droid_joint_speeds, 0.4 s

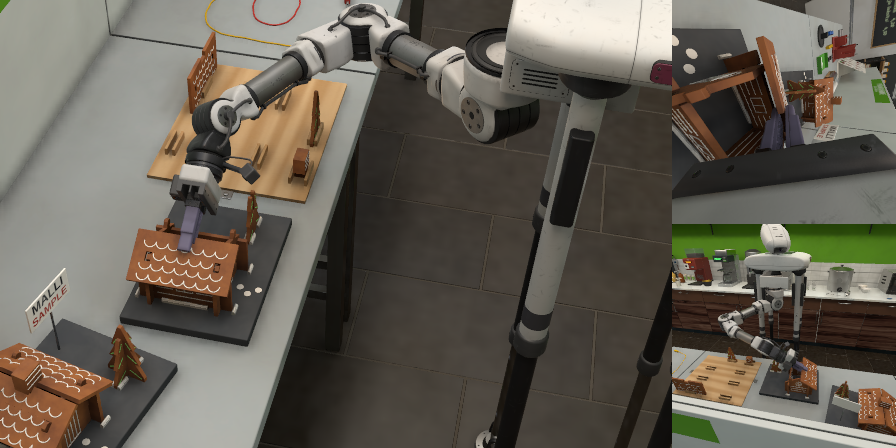R joints 46 81 -94 110 -60 39 44, 695 272 117, -2 87 -50, -1 50 87, 6. Torso joints 671. Base. Camera 194 1469 1383, 15 -71 -69, -97 -23 3

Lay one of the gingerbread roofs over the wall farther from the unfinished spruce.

[0.03, -0.03, -0.03, 0.00, -0.01, 0.00, -0.04, 0.95, 0.000, 0.000, 0.000, 0.000]
